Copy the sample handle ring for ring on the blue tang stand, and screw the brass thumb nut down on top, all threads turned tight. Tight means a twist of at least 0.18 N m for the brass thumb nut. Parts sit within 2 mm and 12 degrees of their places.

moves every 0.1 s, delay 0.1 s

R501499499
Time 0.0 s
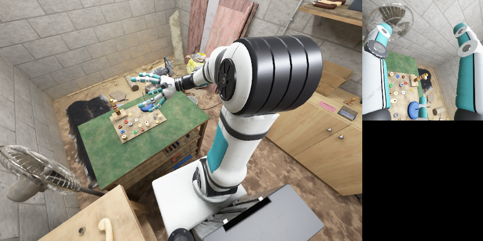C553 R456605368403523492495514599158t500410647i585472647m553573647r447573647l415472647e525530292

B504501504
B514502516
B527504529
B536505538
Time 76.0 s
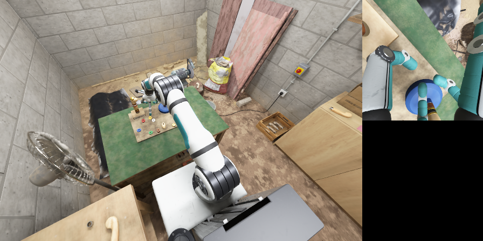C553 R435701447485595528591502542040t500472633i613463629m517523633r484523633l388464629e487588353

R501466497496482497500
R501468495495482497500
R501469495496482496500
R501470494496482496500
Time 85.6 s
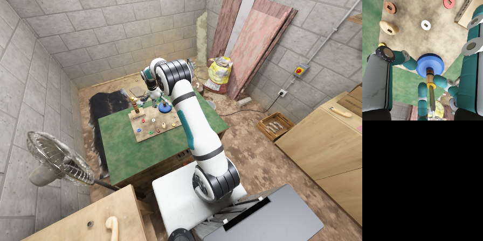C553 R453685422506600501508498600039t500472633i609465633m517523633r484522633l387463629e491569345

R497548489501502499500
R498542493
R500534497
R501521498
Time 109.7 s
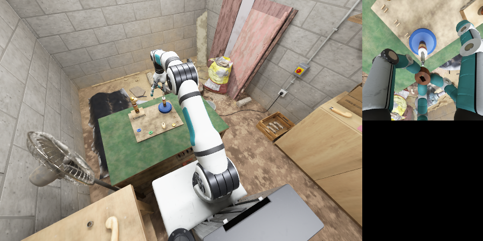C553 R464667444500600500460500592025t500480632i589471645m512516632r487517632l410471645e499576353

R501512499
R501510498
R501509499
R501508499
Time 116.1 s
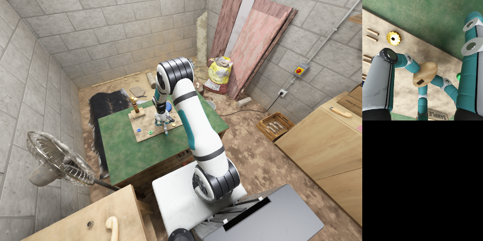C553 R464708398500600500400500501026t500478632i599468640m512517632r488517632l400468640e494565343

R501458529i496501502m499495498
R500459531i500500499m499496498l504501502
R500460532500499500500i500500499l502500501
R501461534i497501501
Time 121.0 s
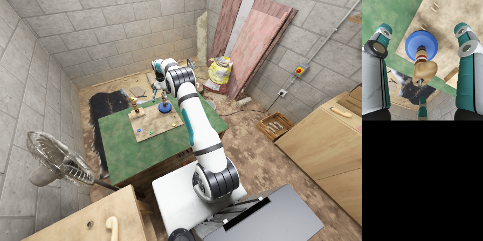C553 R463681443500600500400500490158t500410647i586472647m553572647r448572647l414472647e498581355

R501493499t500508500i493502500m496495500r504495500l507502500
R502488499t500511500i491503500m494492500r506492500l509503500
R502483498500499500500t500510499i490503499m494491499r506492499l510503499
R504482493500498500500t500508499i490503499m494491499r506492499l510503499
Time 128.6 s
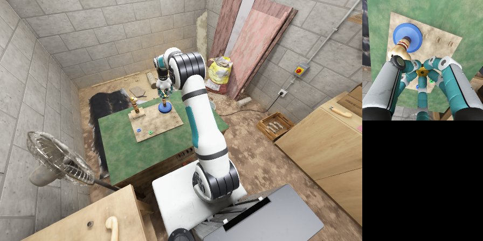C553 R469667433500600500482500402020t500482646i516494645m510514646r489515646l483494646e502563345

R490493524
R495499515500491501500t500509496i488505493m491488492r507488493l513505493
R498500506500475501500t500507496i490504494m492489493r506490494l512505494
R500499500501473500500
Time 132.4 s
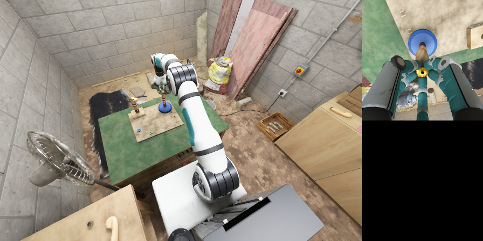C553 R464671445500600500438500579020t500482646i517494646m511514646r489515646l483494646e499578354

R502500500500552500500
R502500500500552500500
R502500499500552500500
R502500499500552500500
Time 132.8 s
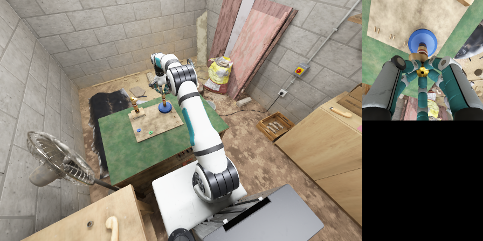C553 R464671445500600500513500599020t500482646i517494646m511514646r490515646l483494646e499578354

R502500499500552500500
R502500499500552500500
R502500499501552500500
R502500499501552500500
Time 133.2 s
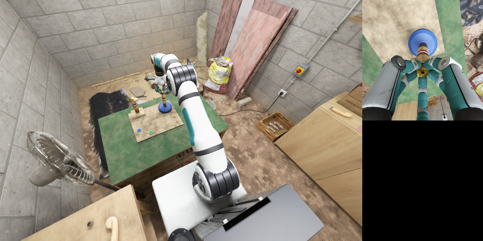C553 R464671444500600500580500561020t500482646i517494646m511514646r490515646l483494646e499578354

R502500499500552500500
R502500499500552500500r504490495
R502500499500552500500
R501500499500552500500t500506497i492505495m493492494r503492495l510504495
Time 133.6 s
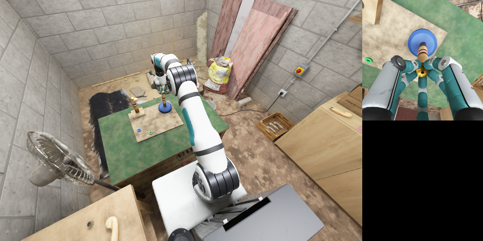C553 R464671444500600500599500486020t500482646i517494646m511514646r489515646l483494646e499578353

R501500499500553500500t500503499i496502498m497496498r502496498l504502498
R501500499500552500500t500499500i500499500m501500500r500501500l500501500
R501500499500538500500i501500500l499500500
R501500499500517500500t500499500i501500500m500501500
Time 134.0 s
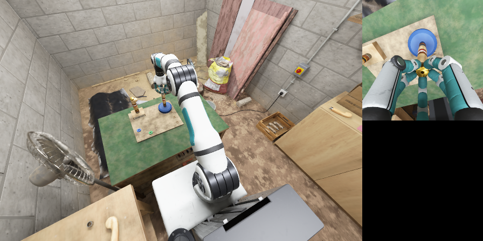C553 R464671445500600500561500421022t500481646i517493646m512515646r489516646l482494646e499578354

Rt500499500i501501500m500501500r499500500l499499500
Rt500498500i502500500m501502500r498501500l498499500
Rt500497500i503500500m502503500r498502500l497499500
Rm501502500l498499500
R501498499501488500500m501502500
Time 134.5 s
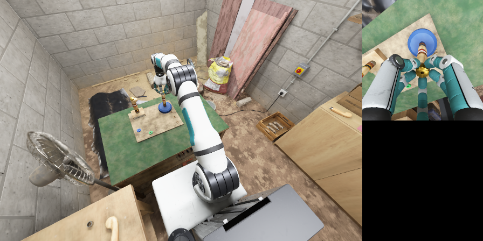C553 R464672444500600499555499416026t500479646i520493646m513516646r488517646l480493646e499578354

R501498499501467500500t500499500r499501500
R501499499500453500500i501500500m501501500r499501500l499500500
R502500499499449500500
R502499500500448500500
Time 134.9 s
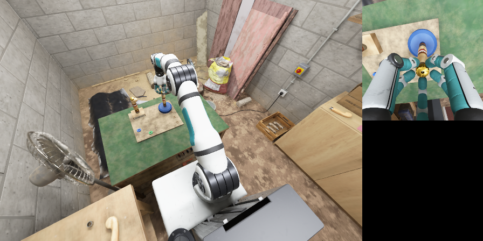C553 R464672444500600500585500447029t500477647i521493646m514518646r487518646l478492646e499578353

R501499500500448501500m500501500
R501499499500448501500
R501499499500448500500
R501499499500447500500
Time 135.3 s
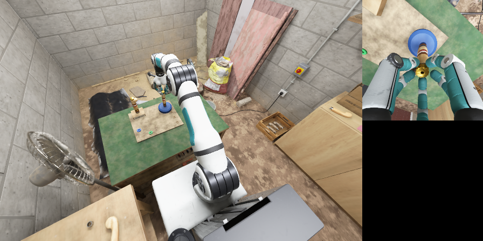C553 R464672444500600500597500523031t500477647i522493646m514519646r486519646l478493646e499578353

R501499499500447500500
R501499499500448500500
R501499499500448500500
R501499499500448500500
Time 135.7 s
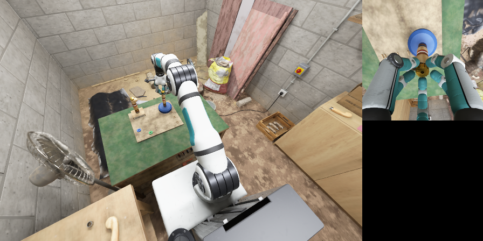C553 R464672444500600500551500586031t500477647i522493646m514519646r486519646l478493646e499578353

R501499499500448500500
R501499499500448500500
R501499499500448500500
R502499499500448500500
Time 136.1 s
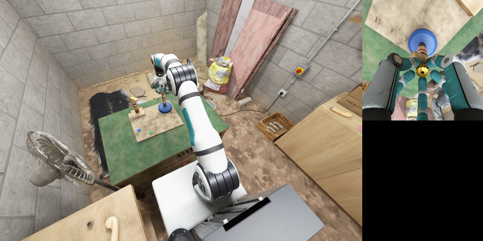C553 R464672444500600500475500597031t500477647i522493646m514519646r486519646l478493646e499578353

R502499499500448500500
R501499499500448500500
R501499499500448500500
R501499499500448500500
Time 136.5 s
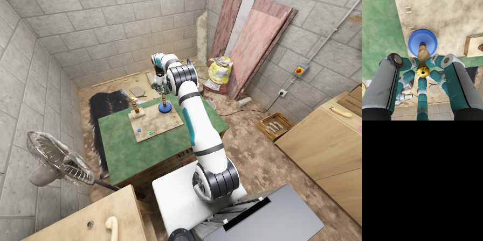C553 R464672444500600500413500550031t500477647i522493646m514519646r486519646l478493646e499578353

R501499499500448500500
R501499499500448500500
R501499499500448500500
R501499500500447500500
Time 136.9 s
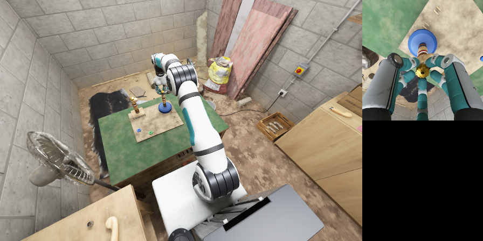C553 R464672444500600500404500473031t500477647i522493646m514519646r486519646l478493646e499578353

R501499500500447500500
R501499499500448500500
R501498499501448501500t500502500i499500500m499498500r501499500l501501500
R501498499500448501500t500505500i496501500m497496500r503497500l504501500
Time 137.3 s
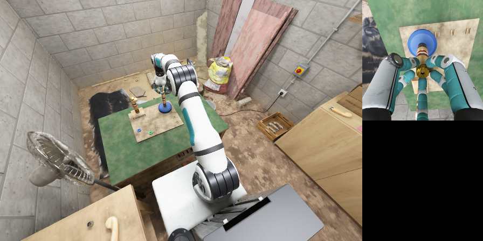C553 R464672444500600499452500412031t500477647i522493646m514519646r486519646l478493646e499578354

R501499499500453500500
R501500499500472500500t500504500m497496500r503497500l504501500
R501499499500496500500t500501500i499500500m499499500r500499500l500501500
R501499499500523500500t500504498i496501498m497496497r503496498l504502498
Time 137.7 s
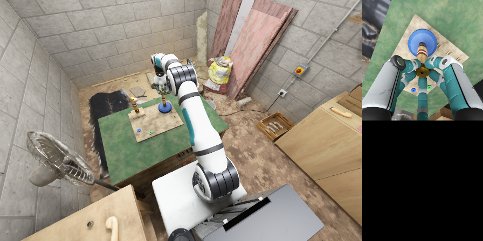C553 R464672444500600500514500401023t500481647i519494646m511516647r489516646l481493646e499578354

R501499499500543500500t500507496i491503495m495492494r505492495l509503495
R501499499501551500500t500508495i490504494m493491494r506491494l511503494
R501498499501553500500l509502495
R501498499500553500500
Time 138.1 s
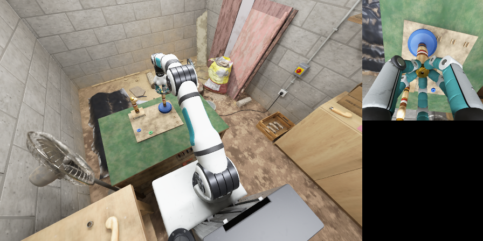C553 R464672444500600500462500408020t500482646i517494645m511514645r490515646l483495645e499578353

R502498500500552500500i491502496
R502498500500552500500m494493495
R501498499500552500500
R501498499500552500500
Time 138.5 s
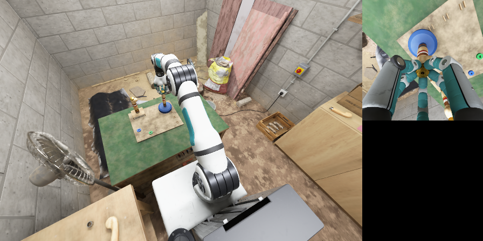C553 R464672444500600500407500463020t500482646i517494645m511514646r490515645l483494645e499578353

R501498499500552500500
R502498499500553500500
R502498499500553500500
R502498499500552500500
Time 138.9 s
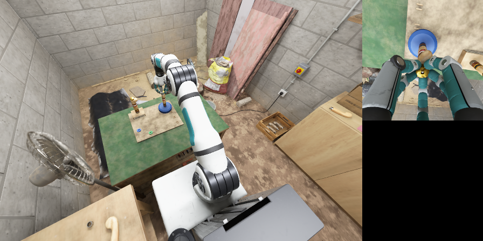C553 R464672444500600500409500541020t500482646i517494645m511514645r490515645l483494645e499578353

R501498499500552500500
R501498499501552500500
R502498499501552500500
R502498499500552500500
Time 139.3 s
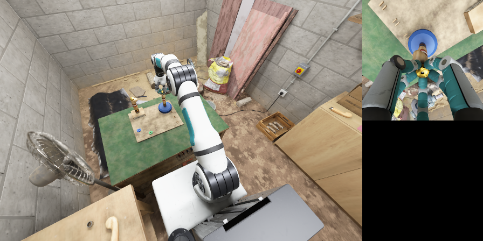C553 R464672444500600500465500594020t500482646i517494645m511514645r490515645l483494645e499578353

R501498499500552500500
R501498499500553500500
R502498499500553501500
R502498499500552500500
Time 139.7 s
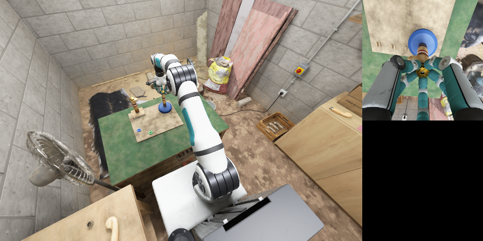C553 R464672444500600500543500590020t500482646i517494645m511514645r490515645l483494645e499578353

R501498499500552500500i491503495r504491495l508502496
R501498499500552500500
R501498499500552500500
R501498499500552500500
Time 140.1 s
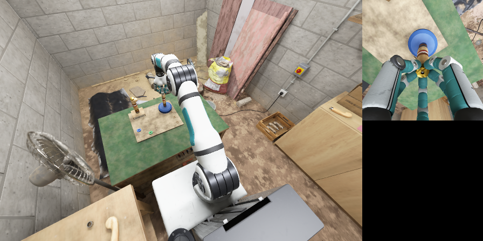C553 R464672444500600500594500533020t500482646i517494645m511514645r490515645l483494645e499578353

R501498499501552500500
R501498499501553500500t500507497i492502496m495494496r504493496l507502497
R501498499500553500500t500503499i497501499m498498499r502497499l503501499
R501498499500551500500t500499500i501500500m501500500r500501500l500500499
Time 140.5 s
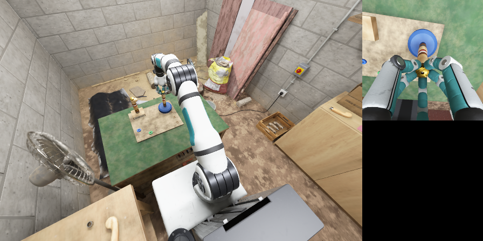C553 R464672444500600500589500455020t500482646i517494645m511514645r489515645l483494645e499578353

R501498499500536500500l499500500
R501499499500515500500m500501500r499500500
Rt500499500i501500500m500501500r499500500l499499500
R501499499500500500500t500498500i502499500m500502500r499501500l498499500
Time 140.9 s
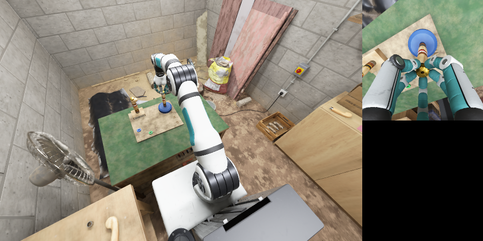C553 R464672444500600500555500416023t500480646i519494646m512515646r489517646l481494646e499578353

Rm501502499r499501499
R501499499500484500500i501500500l499500500
R502499499500462500500t500499500i501500500m501501500r499501500l499500500
R502499499500451500500t500498500i502500501m501502501r499502501l499500501
